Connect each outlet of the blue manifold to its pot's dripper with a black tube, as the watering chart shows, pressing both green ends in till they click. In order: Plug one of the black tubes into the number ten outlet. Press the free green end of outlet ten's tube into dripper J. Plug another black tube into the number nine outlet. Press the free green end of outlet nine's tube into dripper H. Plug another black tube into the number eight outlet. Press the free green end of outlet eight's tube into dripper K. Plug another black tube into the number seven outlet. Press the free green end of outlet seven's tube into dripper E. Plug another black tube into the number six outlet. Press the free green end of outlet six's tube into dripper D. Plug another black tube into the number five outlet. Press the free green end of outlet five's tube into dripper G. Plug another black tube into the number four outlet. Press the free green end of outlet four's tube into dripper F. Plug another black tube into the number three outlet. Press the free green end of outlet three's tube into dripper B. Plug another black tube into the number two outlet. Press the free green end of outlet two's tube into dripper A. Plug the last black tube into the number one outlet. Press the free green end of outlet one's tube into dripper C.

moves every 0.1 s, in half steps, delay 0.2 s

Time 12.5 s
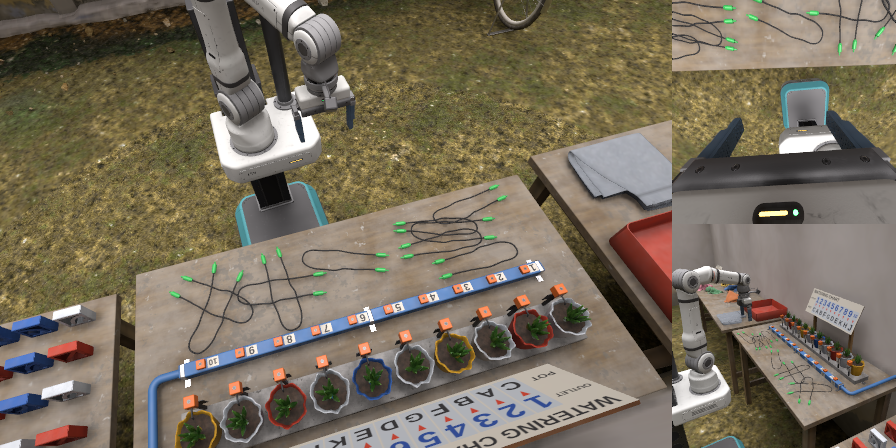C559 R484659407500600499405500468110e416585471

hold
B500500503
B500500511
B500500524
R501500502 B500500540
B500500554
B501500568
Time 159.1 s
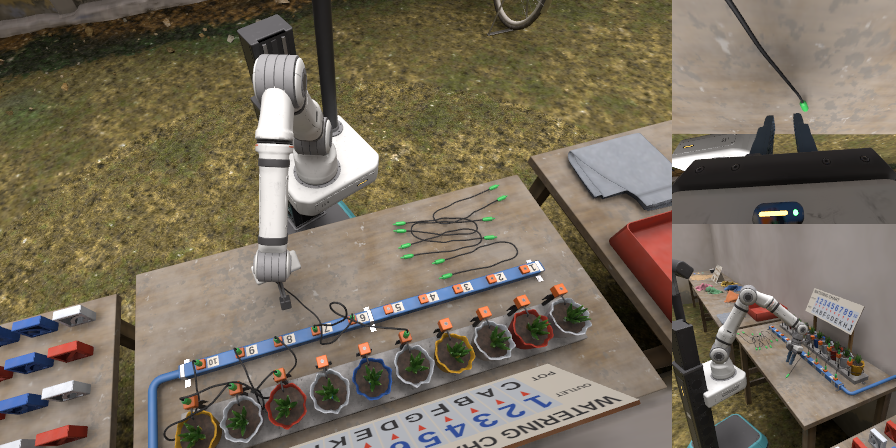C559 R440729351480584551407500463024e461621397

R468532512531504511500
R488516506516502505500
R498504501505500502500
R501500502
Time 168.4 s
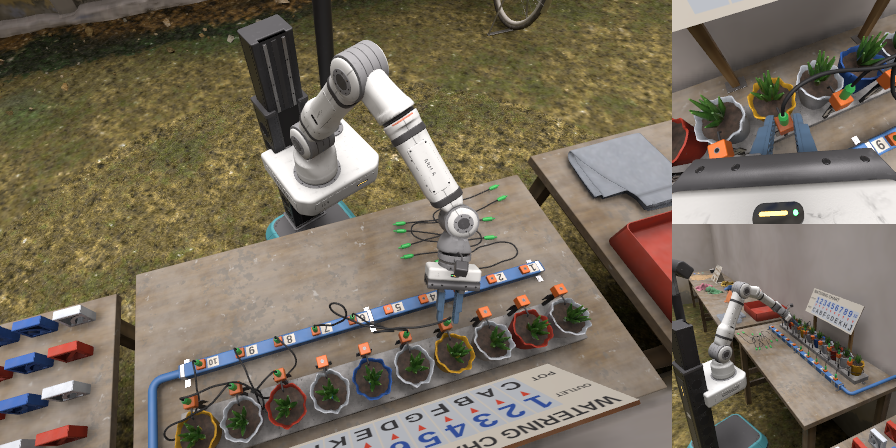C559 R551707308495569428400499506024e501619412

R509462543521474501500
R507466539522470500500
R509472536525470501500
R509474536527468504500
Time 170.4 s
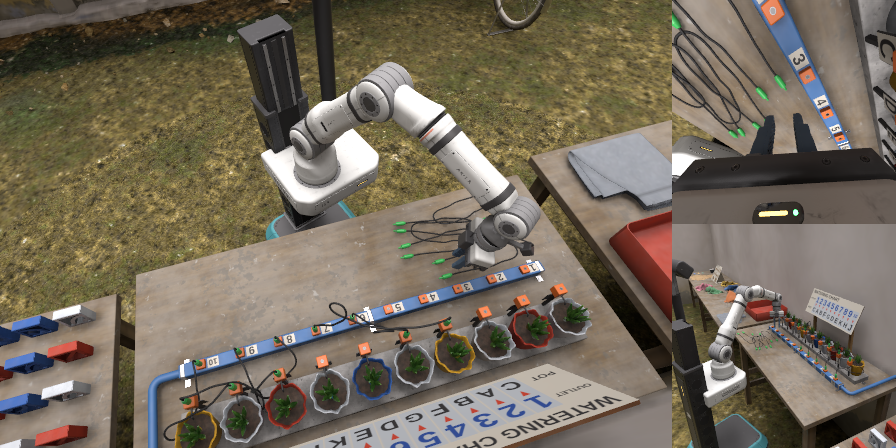C559 R564719348465594504489500401024e519632405

R501562502498454535500
R501550502495462530500
R500538500495472521500
R500520500497484511500
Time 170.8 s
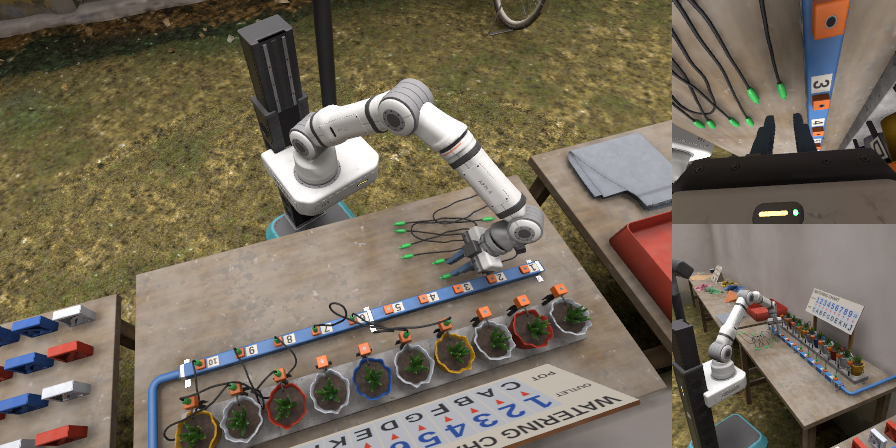C559 R564733348443581486525500403024e530641405

hold
hold
hold
R498520501
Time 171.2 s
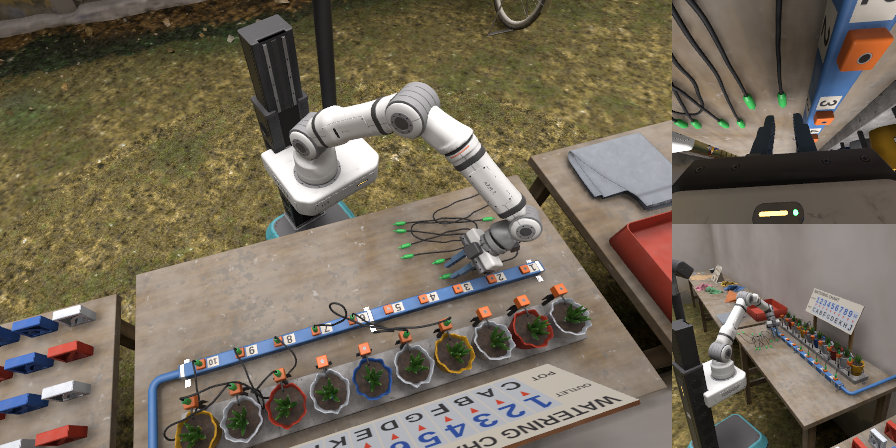C559 R564734348441579482529500404024e532643406

R499538503
R500538500500502500500
R500526500
R500516500
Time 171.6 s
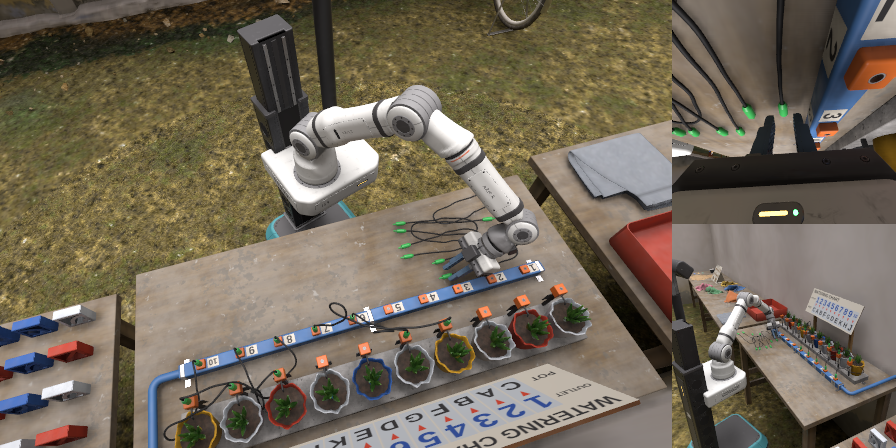C559 R564741349441579483528500404024e533645405

R500508500
hold
hold
hold
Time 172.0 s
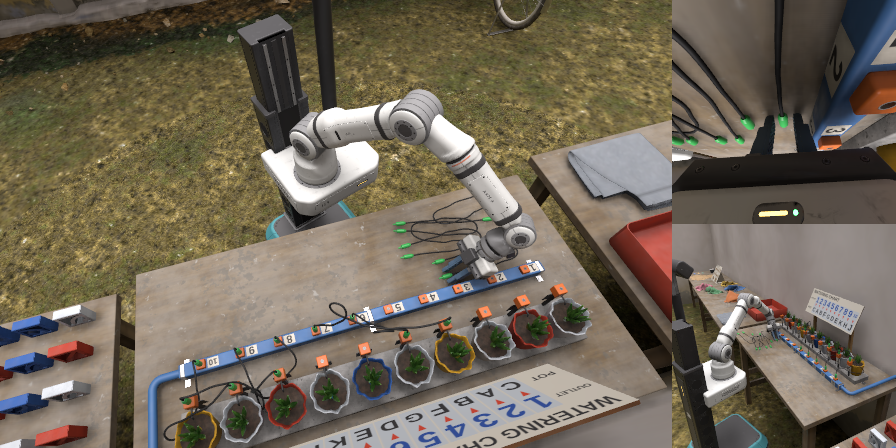C559 R564743349441579483528500404024e534646404

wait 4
R499498503500500500476
hold
R500500500
hold
hold
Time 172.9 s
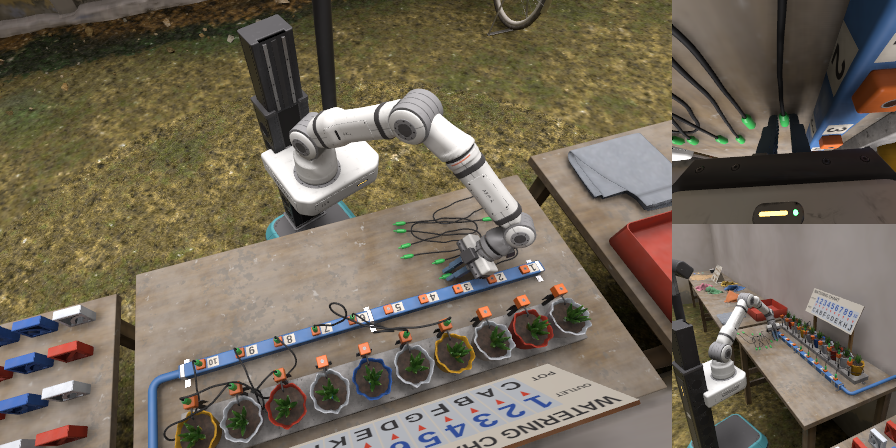C559 R564743349441579483528500404012e534646405

hold
R497488499
R494464501501502497500
R480440501503510485500
R462430500507522465500
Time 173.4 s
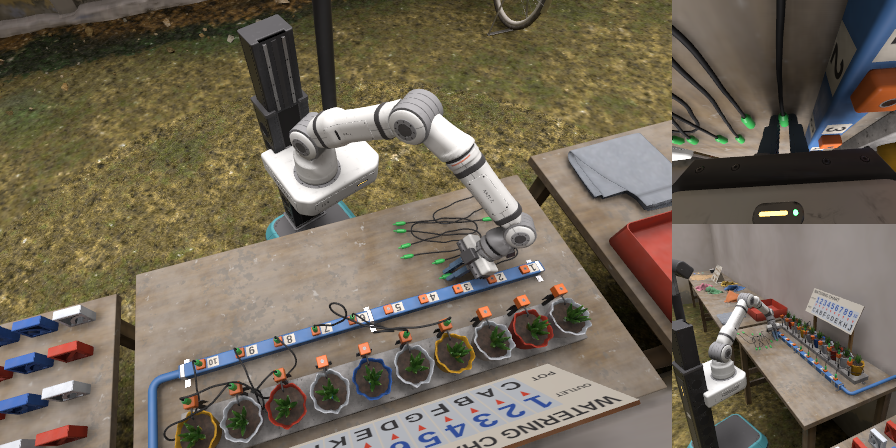C559 R564741349441579483528500404011e532644405

R444432496509532452500
R435442496507536449500
R433456492502536447500
R427464490499536446500
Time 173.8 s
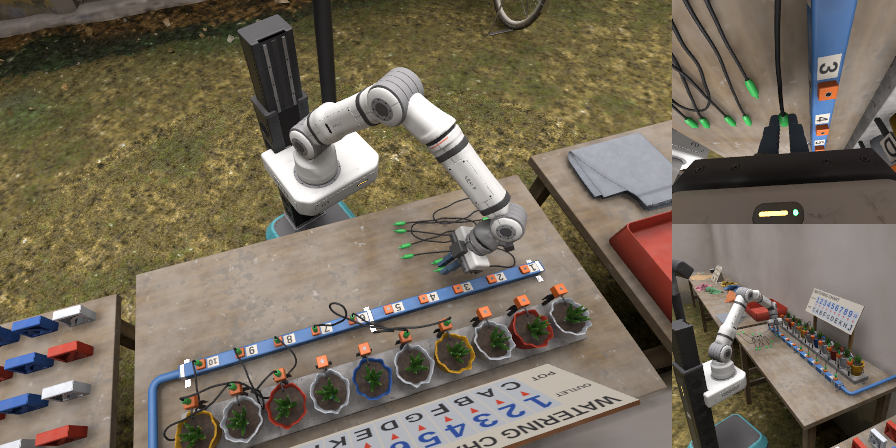C559 R552725348467594498507500400011e512627408

R424470488496534448500
R425478485492534450500
R425484482489534449500
R424490479485534449500
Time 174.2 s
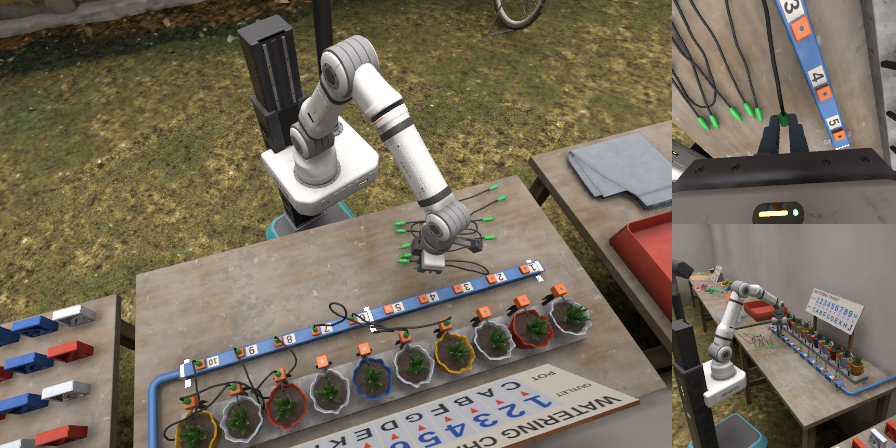C559 R536719345506600498480500402011e490614415

R428494474482534453500
R438500467481534456500
R450508461480530461500
R465514455481526467500
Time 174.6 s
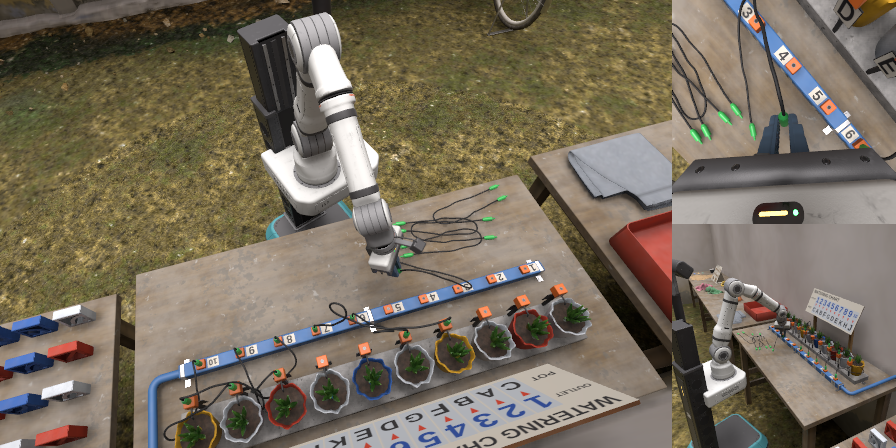C559 R520718339540590481456500410011e476610422

R484514456481524472500
R498516458483522475500
R510516463482518478500
R518514466482518478500
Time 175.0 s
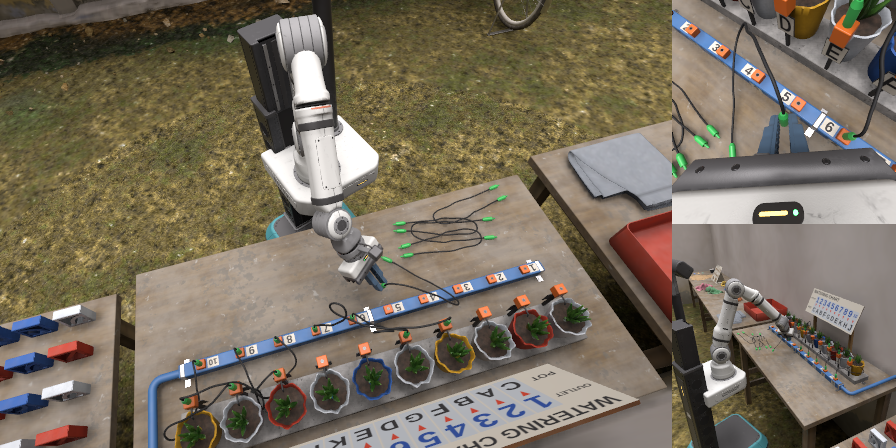C559 R516721329553575461440501420011e473611418

R519510472484516481500
R516508478486512487500
R511504486491508491500
R505500493495504496500
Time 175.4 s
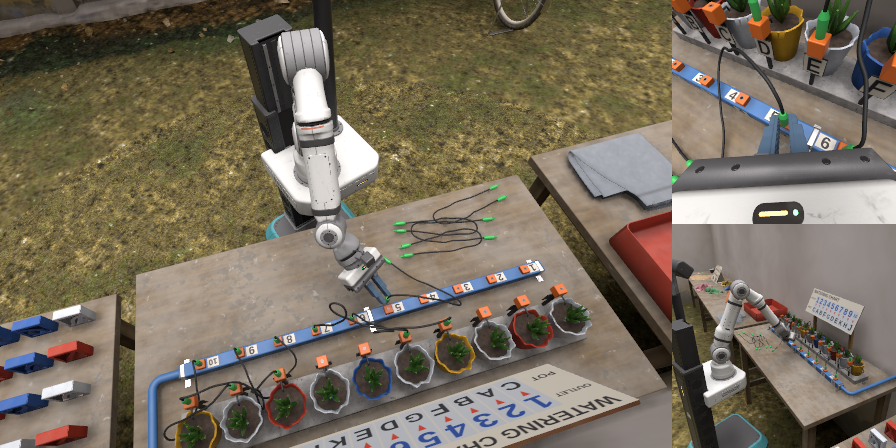C559 R519724324557564448433500426011e475614412

hold
hold
R500500500
hold
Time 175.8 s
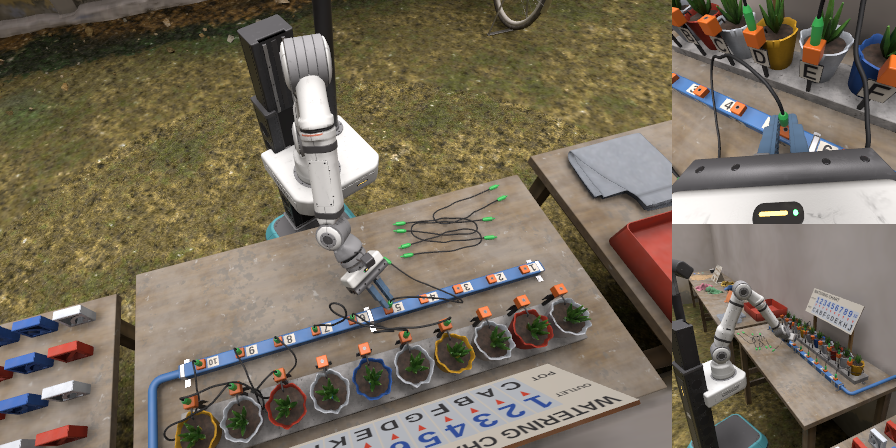C559 R520724322557561445431500428011e476614411

hold
R498508501
R496518502497500499500
R498518501
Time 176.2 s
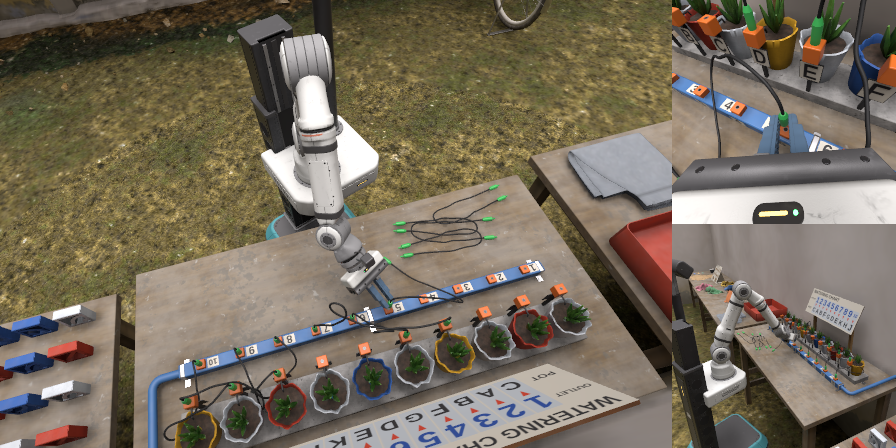C559 R520724322557561445431500428011e476614410

R500514500
R501514502501500502500
R500518500
R500524500504500503500
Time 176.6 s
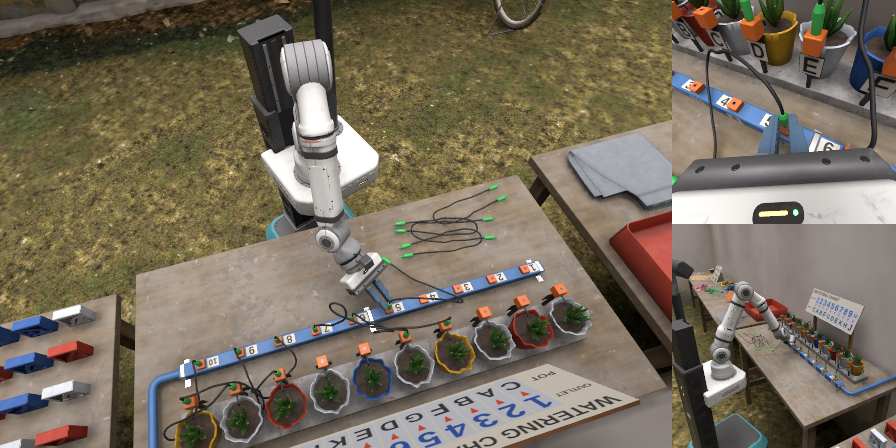C559 R520728323558560444431500428011e476616407

R500528500505500504500
R502526499507502505500
R500518500508502507500
R500516500505500504500
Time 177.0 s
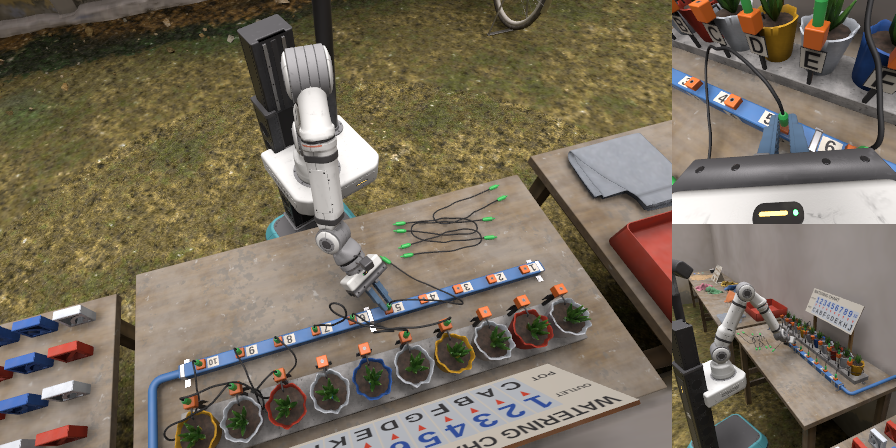C559 R520730323557561445430500428012e477617405

R500516500501500502500
R500510500500500500500
R500502500500500500500
R500500500500500500500
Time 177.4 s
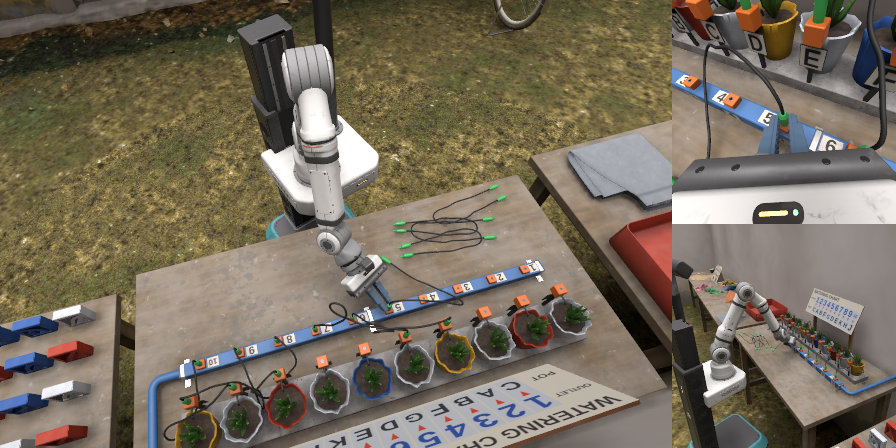C559 R520730323557560444430499428011e476617405

hold
hold
R500500500500500500513
hold
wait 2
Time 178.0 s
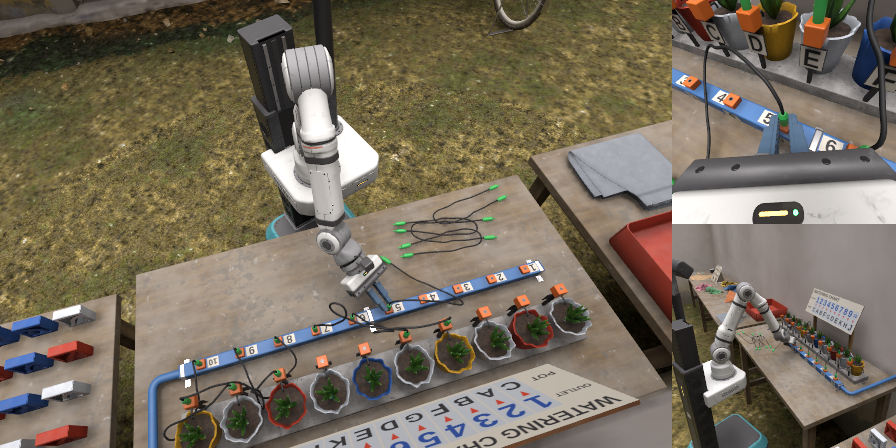C559 R520730323557560444430499428011e476617406

hold
hold
R495496507503500501500
R481490524505500504500
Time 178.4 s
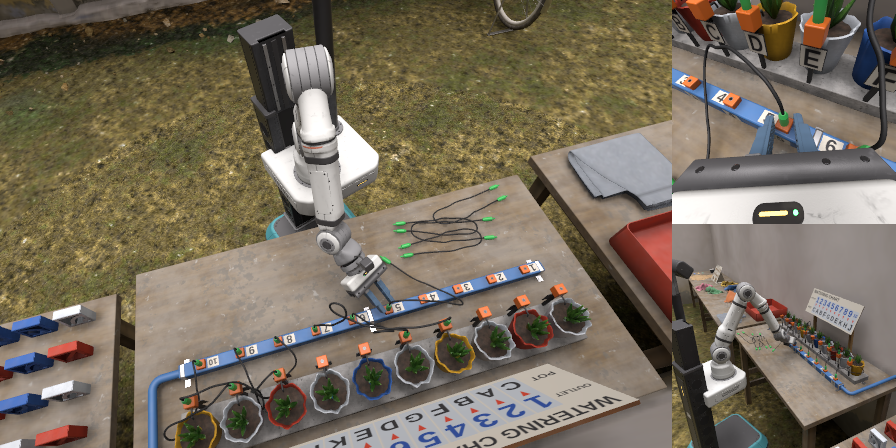C559 R520730323557560444430499428024e476617406

R471486535509500509500
R476488537518500518500
R483492532525500523500
R488492524523500522500
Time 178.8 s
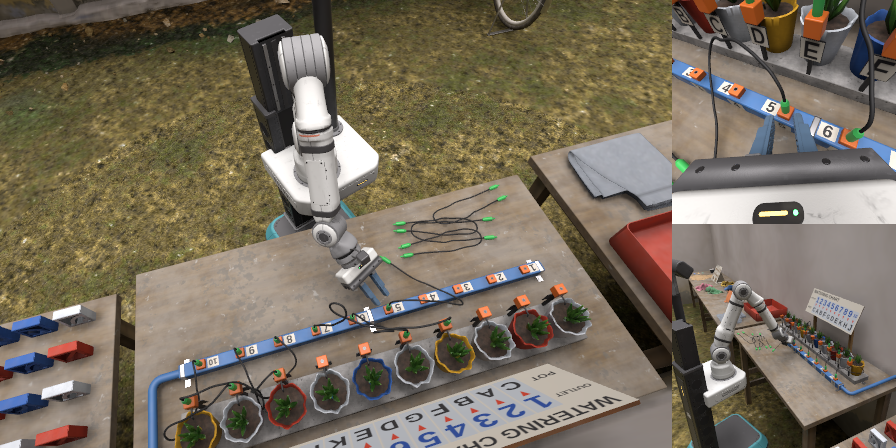C559 R515728329552569449430500428024e475613413

R490494519519500519500
R491496518516500519500
R494498519517500516500
R496496522517500516500
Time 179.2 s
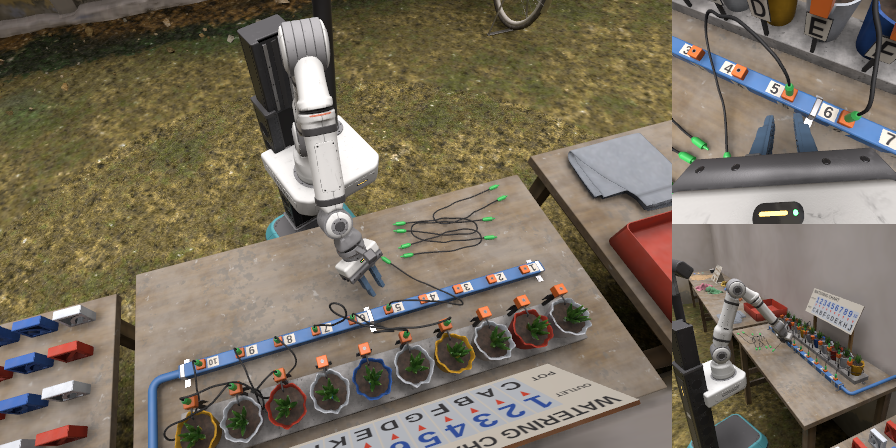C559 R512726334539583461430500428024e475610420

R495498525519500519500
R497498529524500524500
R500500534531500529500
R502502542537502537500
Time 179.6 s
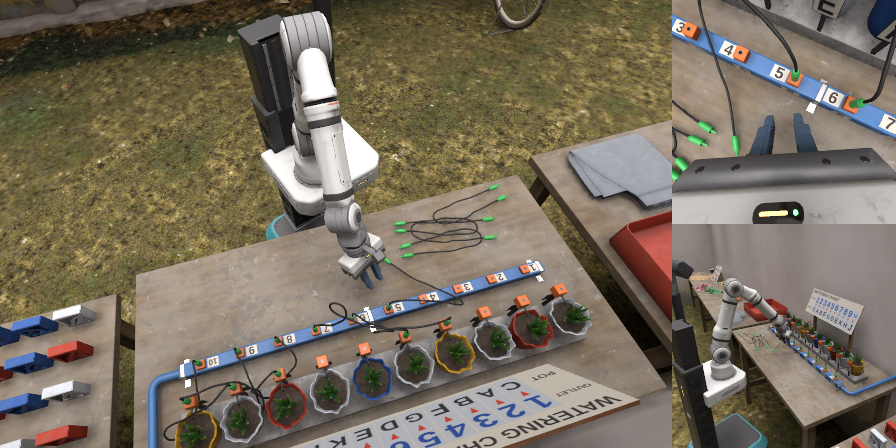C559 R512726339528592473431500428024e476610422

R505504549543502543500
R511506551545500547500
R518508547547500548500
R524512546546502546500
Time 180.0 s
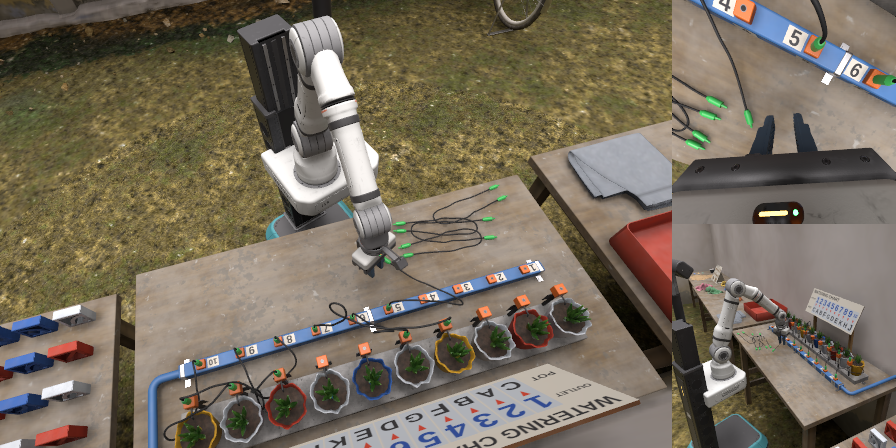C559 R513726349498600502430500429024e484612417

R528518544548500545500
R530522541548500545500
R528526533544500542500
R521528523535500533500
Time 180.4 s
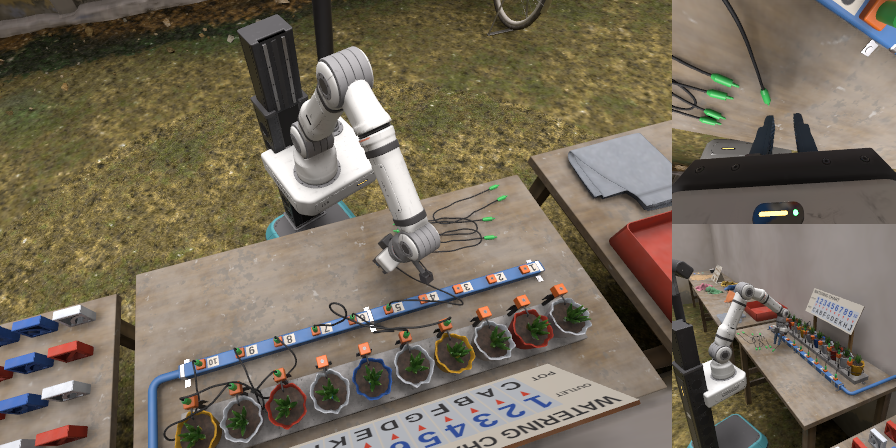C559 R520731359461584538430499429024e499624402

R512522514525502523500
R504512507514502511500
hold
hold
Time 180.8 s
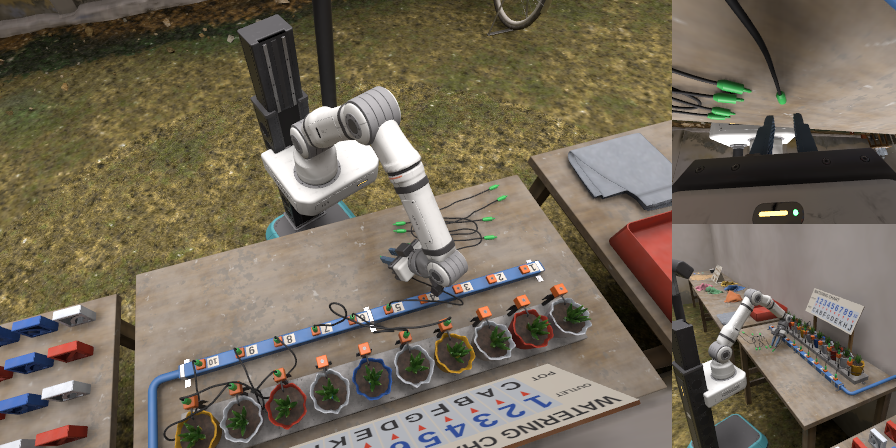C559 R522735362450571550429500429024e509635393

hold
R498516501500494500500
R496532502499488498500
R499534503
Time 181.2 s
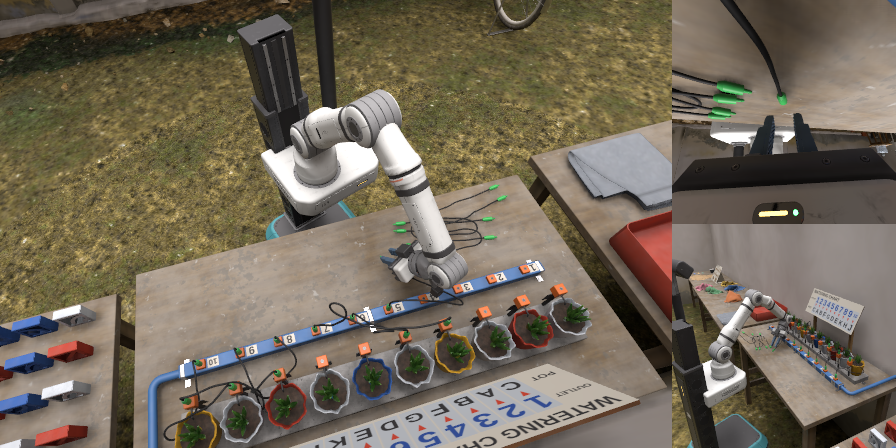C559 R522736362449571550430500428024e509636392

R499524503
R500516500
R500510500
hold
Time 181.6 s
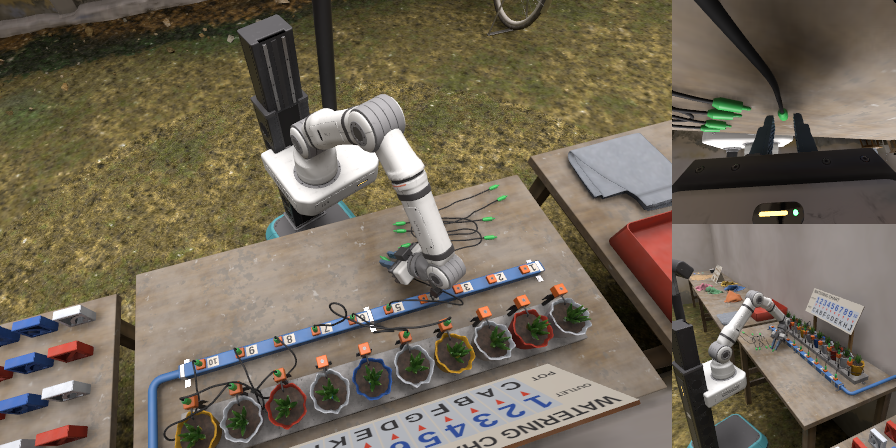C559 R521742362448571548433501426024e511638391

hold
hold
R500498500500498500476
hold
R500500500
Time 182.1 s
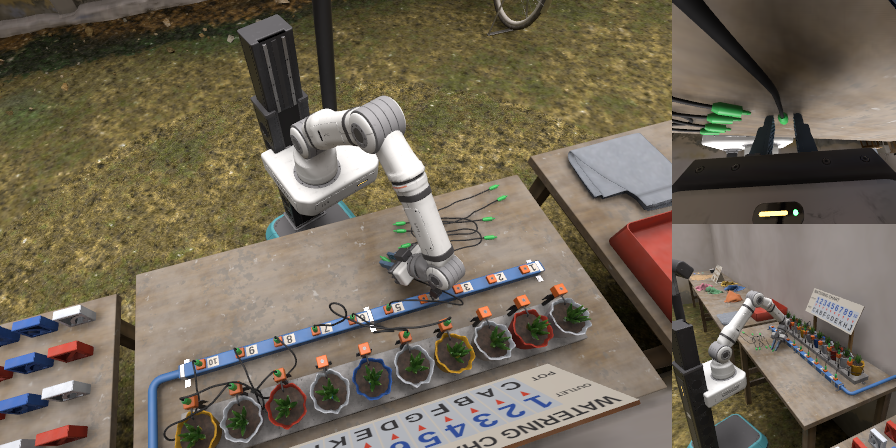C559 R521742362448571547433500425024e511638391

hold
hold
hold
R499486498
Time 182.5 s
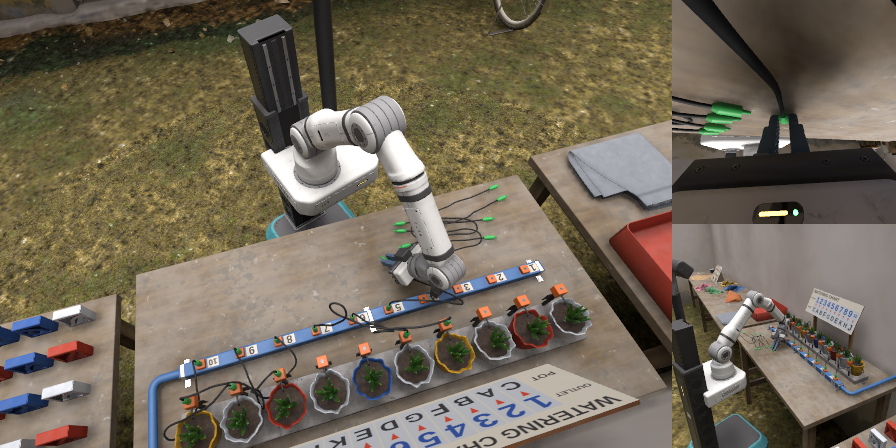C559 R521742362448571547433500425012e511638391

R496462497497502499500
R489436492492504493500
R478416484485506485500
R466410473479508477500
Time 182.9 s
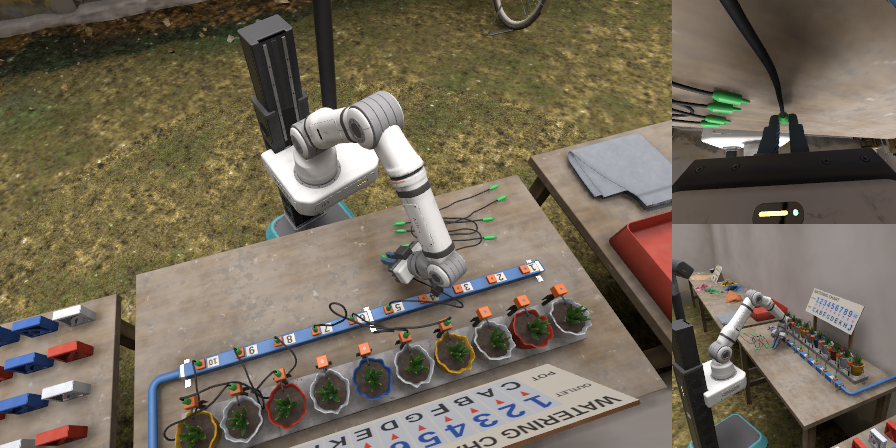C559 R521735361450574546432500426012e508633394

R456414462475510473500
R447424453470512473500
R440436445468512474500
R436444437467510472500
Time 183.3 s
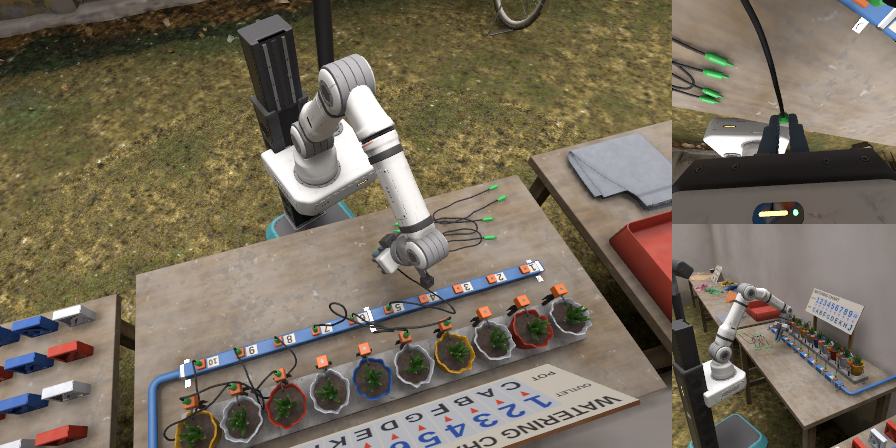C559 R510714351472591531426500433012e491619406

R434452429466510473500
R434460424464512474500
R433466420463512472500
R432472413461512473500
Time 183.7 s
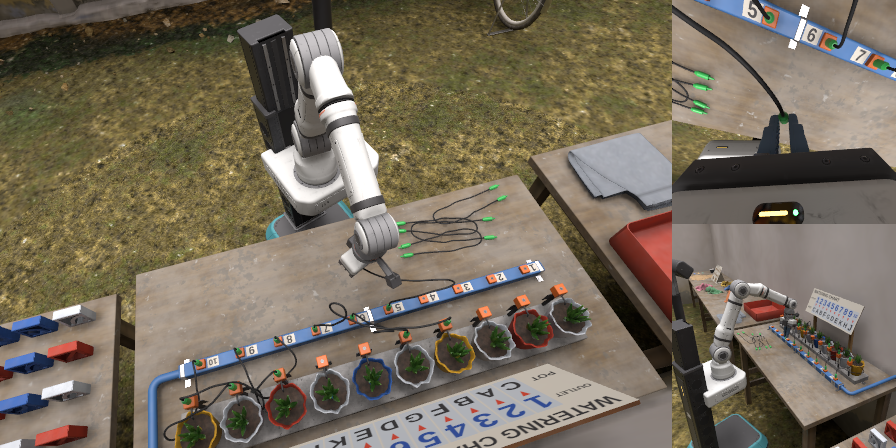C559 R497705338491599511421500438012e478613415

R436480407459512474500
R444488401459512474500
R449494393458514475500
R460502388458514475500
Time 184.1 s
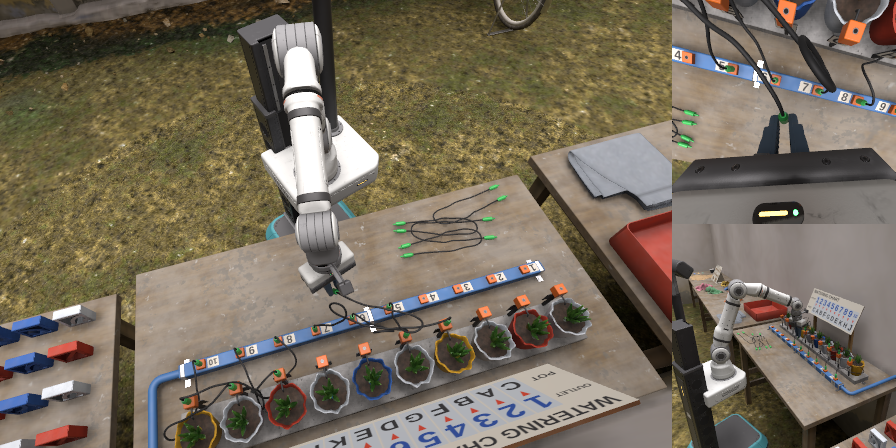C559 R483700318512598482416500445012e470612416

R476510384456514476500
R492516394459512478500
R509516417467510484500
R514512448478508491500
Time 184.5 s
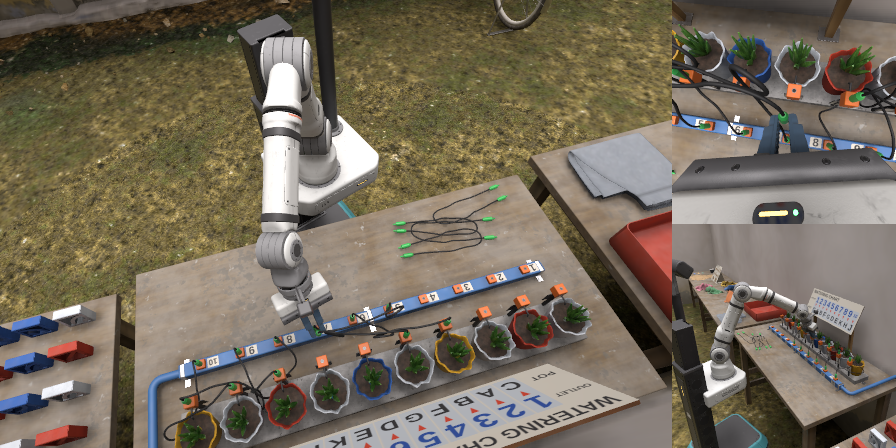C559 R477702291526582450411501454012e466615408

R510508477489504497500
hold
R503500501
hold
